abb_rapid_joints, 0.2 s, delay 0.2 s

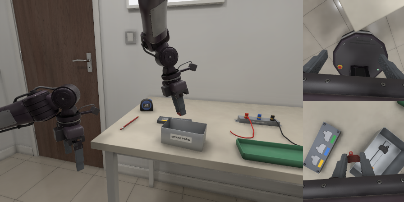R joints 110 1 -127 63 -65 15 -4, 651 -63 852, 29 -13 -95, -39 -92 1, 26. L joints -15 13 -33 131 5 -111 30, 294 88 723, 0 0 -100, 0 -100 0, 110. Torso joints 609. Camera 163 -444 1044, 64 72 -25, 75 -66 1
T_ROB_R: MoveAbsJ [109.7,0.8,-126.6,62.7,-64.6,14.8,-3.8], vmax, fine, tool0;
T_ROB_R: g_MoveTo 26.2;
T_ROB_L: MoveAbsJ [-15.4,12.7,-32.6,131.0,5.3,-111.3,29.7], vmax, fine, tool0;
T_ROB_L: g_MoveTo 110.0;
Set_torso [609.4];

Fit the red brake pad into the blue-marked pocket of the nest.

T_ROB_R: MoveAbsJ [107.2,-3.2,-127.3,53.6,-59.1,18.5,-21.9], vmax, fine, tool0;
T_ROB_R: g_MoveTo 15.3;
T_ROB_L: MoveAbsJ [-15.3,12.7,-32.6,131.1,5.3,-111.5,29.7], vmax, fine, tool0;
